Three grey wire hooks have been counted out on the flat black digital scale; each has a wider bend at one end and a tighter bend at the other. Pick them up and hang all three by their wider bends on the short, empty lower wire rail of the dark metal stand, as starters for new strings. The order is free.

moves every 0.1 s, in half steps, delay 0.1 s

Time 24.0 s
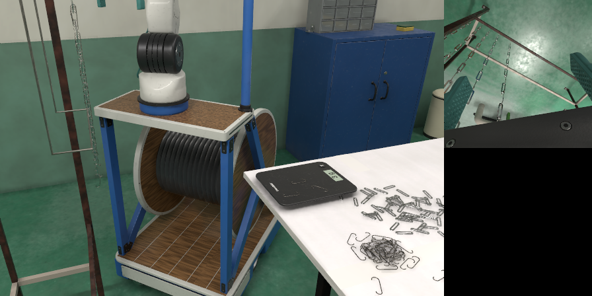C526 R439525503500600500590500457110

hold
R511506494
R530514486501502496500
R553526473499504494500
R577538460500504490500
R594548453501506486500
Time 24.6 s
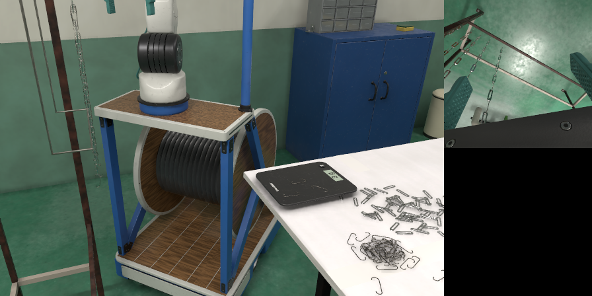C526 R448529498503600500589497455110

R601552449502508484500
R603554449502510482500
R603556449502512482500
R603558449504514480500
R603560449506516481500
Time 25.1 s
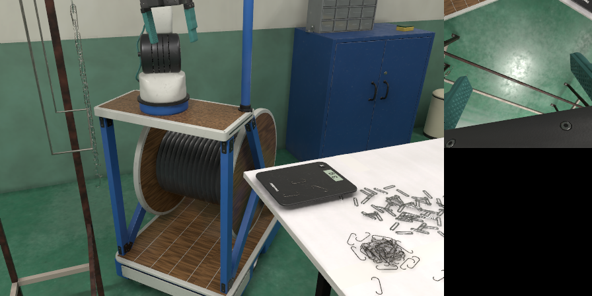C526 R478546483519598502583485446110

R601560449506518481500
R601560451508518481500
R599564452511520480500
R597564452512522482500
R597566452516524485500
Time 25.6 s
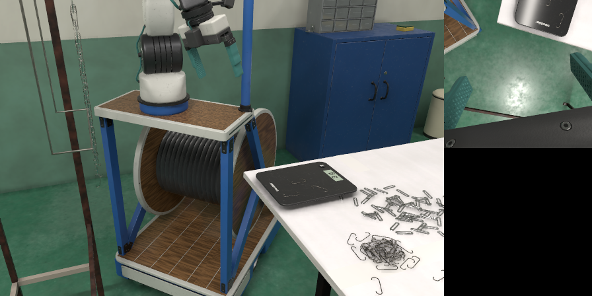C526 R503561471534594506570479432110

R597568452518524485500
R594570453518526485500
R592572453519528488500
R588574454521530490500
R585578457522530493500
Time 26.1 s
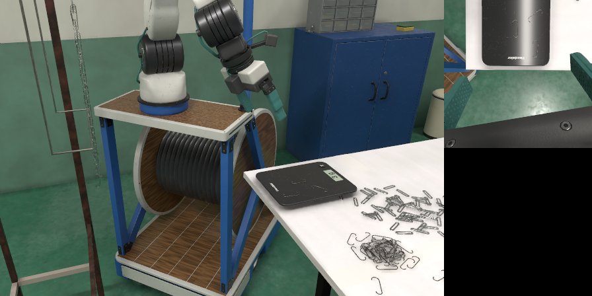C526 R529580459546588513549486414110

R574576463522528495500
R558572470519526496500
R537556480511518498500
R519540488
R507524495
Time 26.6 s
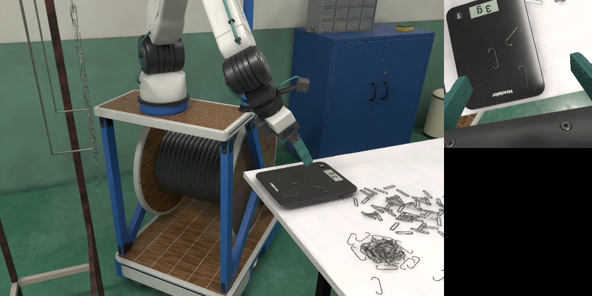C526 R545599451552584516530500405110

hold
hold
R498502500500502500460
R496516499502502500460
R496532501502502498460
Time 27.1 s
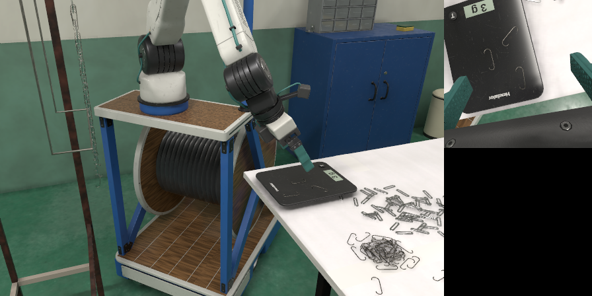C526 R545601451552584515529500404110

R494554501500504498460
R494570501498506500460
R494572499500506500460
R496560499500506500482
R498544500
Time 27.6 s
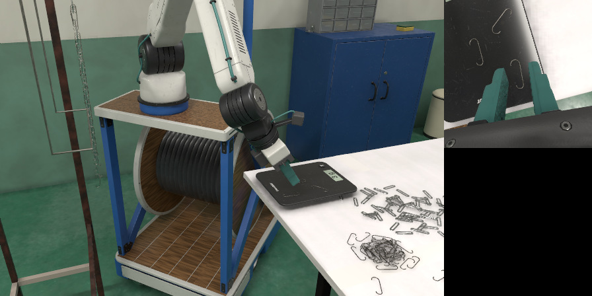C526 R544618451553584514525500403016

R500528502
R500514502
hold
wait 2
R500500500
R500504500
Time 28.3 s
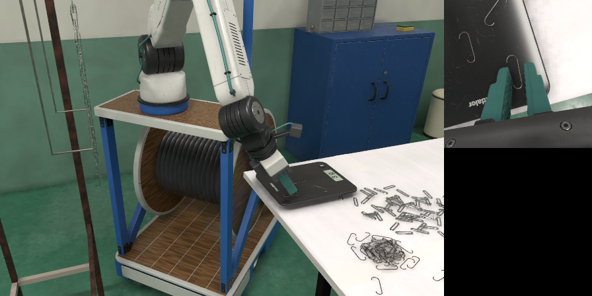C526 R544623451553584513524500403016

R500506500
R500508500
R500508500500500502500
R500506500
R500506500
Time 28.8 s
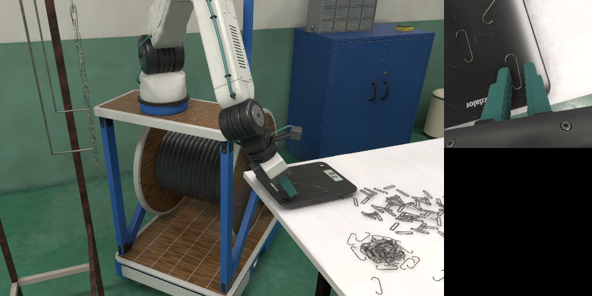C526 R544625451553584513524500403016

R500508500
R500506500
R500506500
R500506500
R500506500
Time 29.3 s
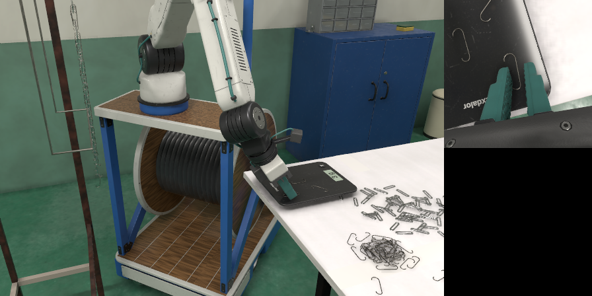C526 R544627451553584513524500403016

R500506500
R500500500
hold
hold
hold
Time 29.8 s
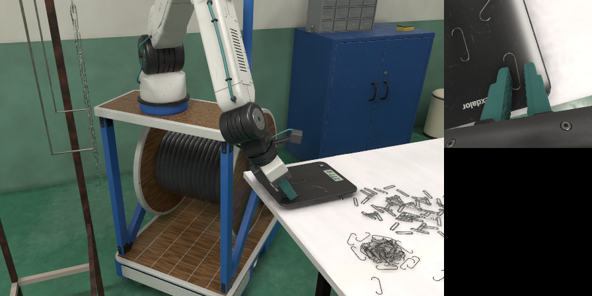C526 R544627451553584513524500403016

hold
hold
R500500500500500500497
hold
hold
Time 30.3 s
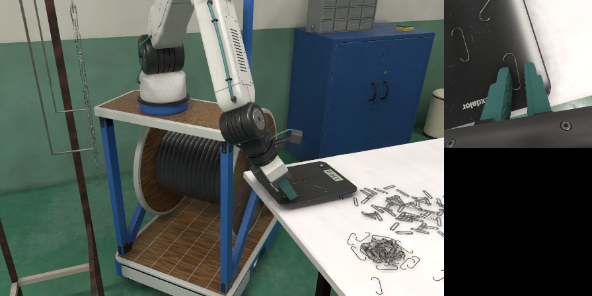C526 R544627451553584513524500403016

R500500500500500500496
hold
R500500500500500500497
hold
R500500502500500500497
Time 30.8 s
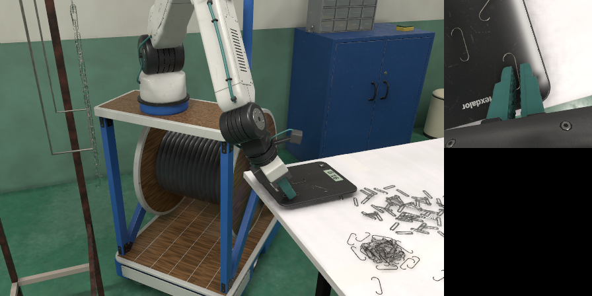C526 R544627451553584513524500403008

hold
hold
hold
hold
R500486500
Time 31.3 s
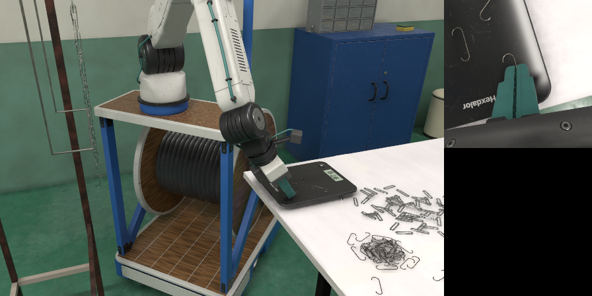C526 R544627451553584513524500403001

R500470500500498500500
R498452500498492500500
R496438499496482501500
R491434502491464502500
R489436504487448503500
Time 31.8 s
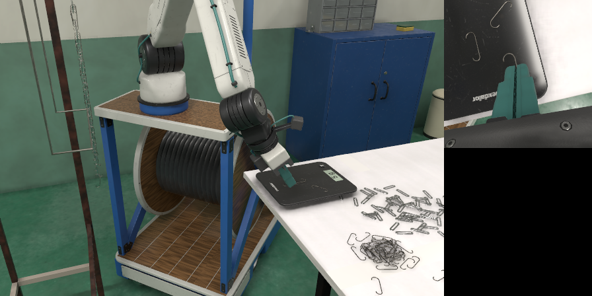C526 R543617451551584515530499405001

R483440502487440503500
R481442502489438502500
R477448501491438502500
R473450500493438503500
R469454499493436503500
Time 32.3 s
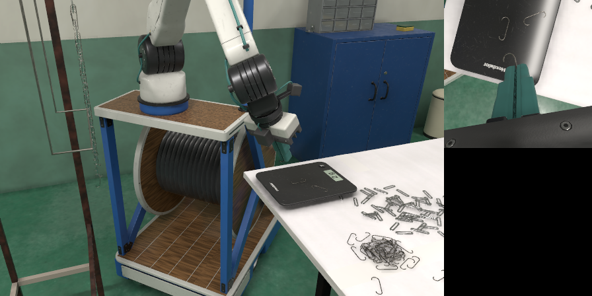C526 R538601451537588530576490436001

R467456499496436501500
R465456500498438502500
R464458498500438502500
R462458498502436502500
R458462497505436505500
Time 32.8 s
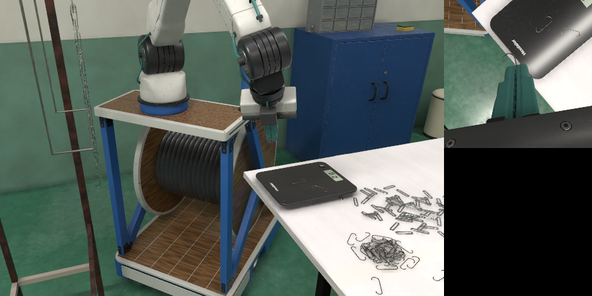C526 R529588451514590542599489490001

R456462496507438506500
R454462494507438504500
R452462494511438505500
R450464493513438507500
R448466493515438507500
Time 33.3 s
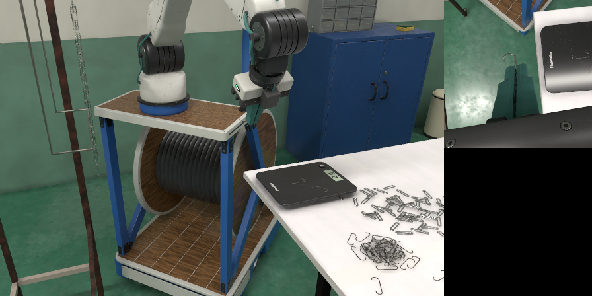C526 R516577450483587546587491548001

R444464492519440508500
R443466489523442509500
R441468489524442511500
R441468489526442514500
R439468489528444514500
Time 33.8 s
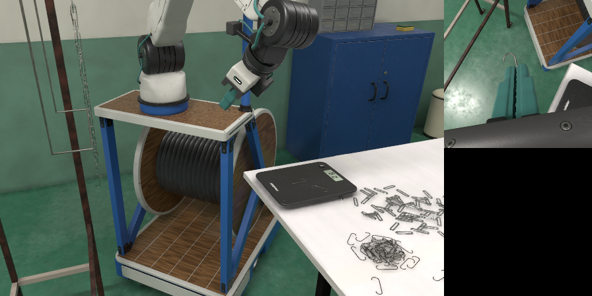C526 R501568447451576543549484585001

R438470486531446517500
R436470486533448520500
R434470483534452522500
R432470483536454524500
R433474481539456527500
